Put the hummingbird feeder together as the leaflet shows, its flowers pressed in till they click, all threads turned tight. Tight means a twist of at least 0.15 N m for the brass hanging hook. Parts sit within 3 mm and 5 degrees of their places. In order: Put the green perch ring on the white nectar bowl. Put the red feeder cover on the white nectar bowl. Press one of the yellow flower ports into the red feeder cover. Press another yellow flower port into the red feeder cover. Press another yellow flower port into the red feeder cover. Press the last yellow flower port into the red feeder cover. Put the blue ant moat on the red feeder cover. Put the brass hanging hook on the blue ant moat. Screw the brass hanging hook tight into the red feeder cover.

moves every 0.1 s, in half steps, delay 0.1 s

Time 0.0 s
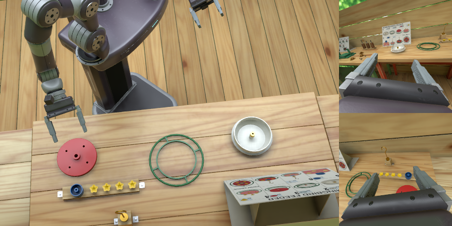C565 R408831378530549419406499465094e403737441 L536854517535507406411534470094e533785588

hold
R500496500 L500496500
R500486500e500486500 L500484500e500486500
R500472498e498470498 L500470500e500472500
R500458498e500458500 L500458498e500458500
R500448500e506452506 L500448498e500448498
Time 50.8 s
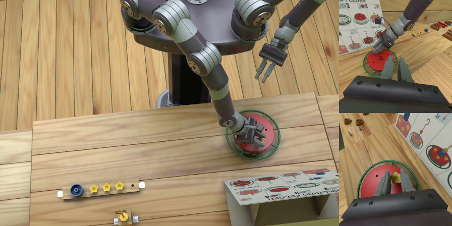C565 R585880391568572485477501403029e521778424 L578844441452544424416501553018e628754495

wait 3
R498502500500500502500
R500506498500500504500
R500508498
R500508498
R500510500
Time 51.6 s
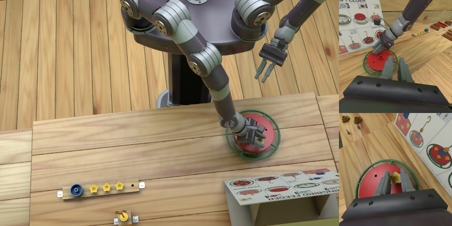C565 R585882391566573485477501403029e522779424 L578844441452544424416501553018e628754495

R498510500
R498510500500500500500
R498510500
R498510502
R498514502
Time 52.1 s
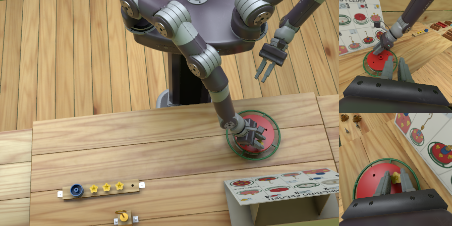C565 R585884391567573485478501403029e522782424 L578844441452544424416501553018e628754495

hold
R498500500
hold
hold
hold
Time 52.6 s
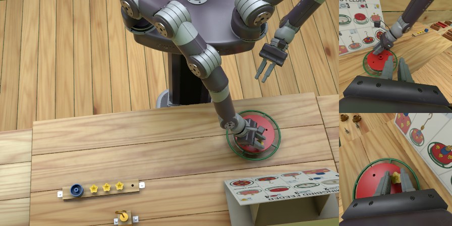C565 R585884391566573485477501403029e522782424 L578844441452544424416501554018e628754495

hold
hold
R498500502500500500515
hold
hold
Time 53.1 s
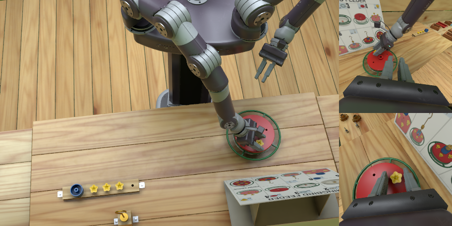C565 R585885391566573485477501403044e522782424 L578844441452544424416501553018e628754495

hold
R494486500
R488464498
R464460491500504500500
R431472481500508500500
R403488472502512500500
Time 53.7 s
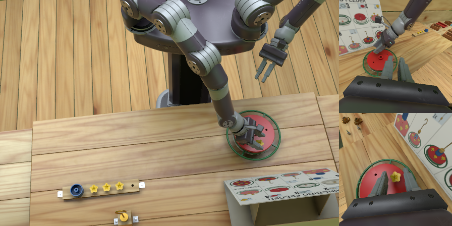C565 R582879390566573484476500403044e520776423 L578844441452544424416501554018e628754495

R393494470502514500500
R389496468500514500500
R391496468500514500500
R391496470500514500500
R391496470500514500500
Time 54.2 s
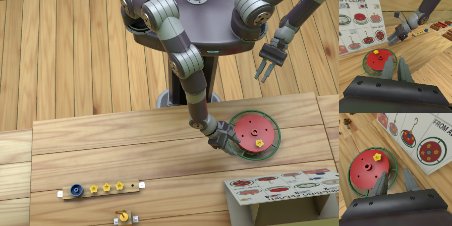C565 R555877383564573477465501406044e506769416 L578844441452544424416501554018e628754495

R391496470500514500500
R391496468500514500500
R391498470498514500500
R391500470498514502500
R391502470500514502500
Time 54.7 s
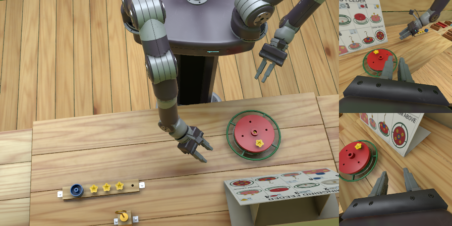C565 R527876375561573469454501411044e487767410 L578844441452544424416501554018e628754495

R391506468500514500500
R389508468500516500500
R391510468500514500500
R391512470500514500500
R393516470500514500500
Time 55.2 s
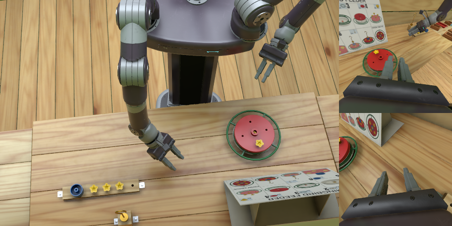C565 R498878367557573461443501418044e466769407 L578844440452544424416501554018e628754494

R393516470500514500500
R391516468500516502500
R391514468498516502500
R393514470498514500500
R395514470500514500500
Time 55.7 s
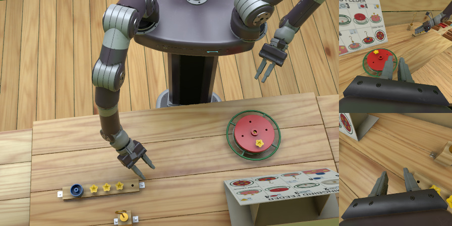C565 R469882360551572454433501426044e447775408 L578844440452544424416501554018e628754494

R397514470500514502500
R411512475500512502500
R431510481500510500500
R456506488
hold
